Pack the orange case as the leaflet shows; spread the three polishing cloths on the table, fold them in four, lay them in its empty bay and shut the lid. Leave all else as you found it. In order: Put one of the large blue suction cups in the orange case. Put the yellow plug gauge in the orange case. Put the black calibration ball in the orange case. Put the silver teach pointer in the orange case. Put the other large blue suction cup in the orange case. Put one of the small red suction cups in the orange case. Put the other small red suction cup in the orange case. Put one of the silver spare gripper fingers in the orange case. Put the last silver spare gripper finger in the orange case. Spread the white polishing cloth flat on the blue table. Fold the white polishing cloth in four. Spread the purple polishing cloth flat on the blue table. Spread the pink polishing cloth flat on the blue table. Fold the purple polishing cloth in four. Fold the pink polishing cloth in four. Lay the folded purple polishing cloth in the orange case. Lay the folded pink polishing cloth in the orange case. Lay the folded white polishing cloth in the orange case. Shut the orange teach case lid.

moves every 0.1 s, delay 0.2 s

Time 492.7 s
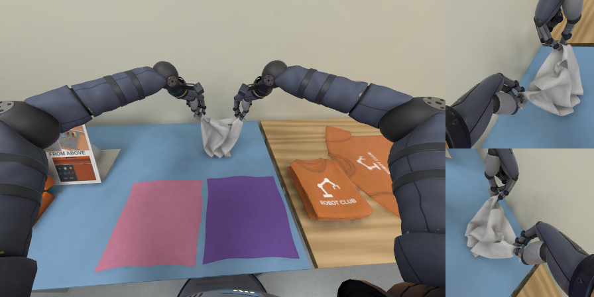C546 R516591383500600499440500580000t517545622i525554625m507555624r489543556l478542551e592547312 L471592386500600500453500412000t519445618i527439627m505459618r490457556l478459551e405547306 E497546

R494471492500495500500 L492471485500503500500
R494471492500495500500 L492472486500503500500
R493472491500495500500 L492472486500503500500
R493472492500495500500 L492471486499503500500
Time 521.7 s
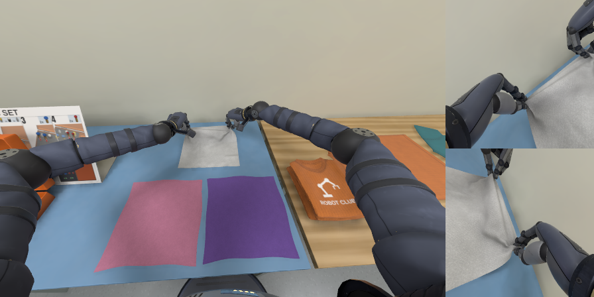C546 R510623407495595530424477561000t517545622i525554625m507555624r489543556l478542551e580570317 L454615395506587549489550414000t515463626i524450625m508451626r490457556l478459551e390568297 E497546

R500500500
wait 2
R500500502501500500500 L499499501502500500500
R500500503 L499500503504500499500
R500500505502500500500 L499501507506500499500
R500500507503500501500 L498501509508500499500
R500501509503500501500 L498500511511500499500
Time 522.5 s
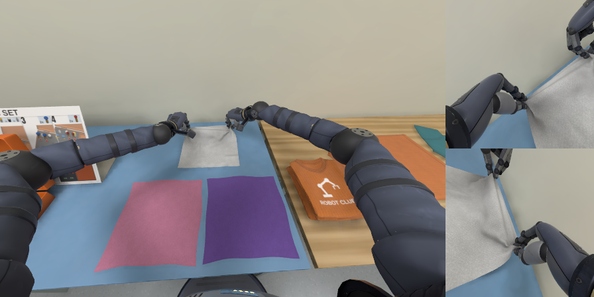C546 R509623407495595531424476560000t517545622i525554625m507555624r489543556l478542551e579570317 L453615396507585552490552415000t515463626i524450625m508451626r490457556l478459551e390569296 E497546

R500502511503500501500 L498501513512500499500
R499502511504500500500 L498506513511499499500
R499503511504500500500 L498510510508499499500
R499505511504500501500 L499514505503500499500
